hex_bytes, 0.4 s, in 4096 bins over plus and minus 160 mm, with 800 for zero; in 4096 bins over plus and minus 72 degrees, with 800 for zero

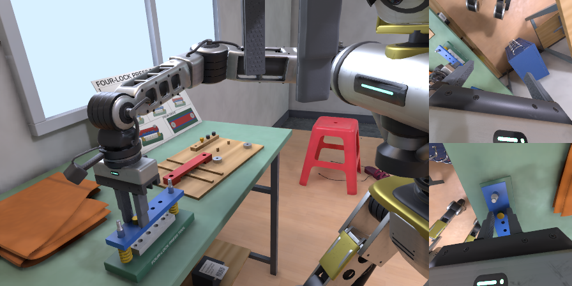R -173 332 464, 0 100 0, -89 0 46, 28. L 51 42 256, 0 100 0, 20 0 -98, 110. Base. Camera 424, -3 38 92, 100 7 0

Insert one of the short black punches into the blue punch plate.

7B682273D800800800BFC800800800800800800000800800800
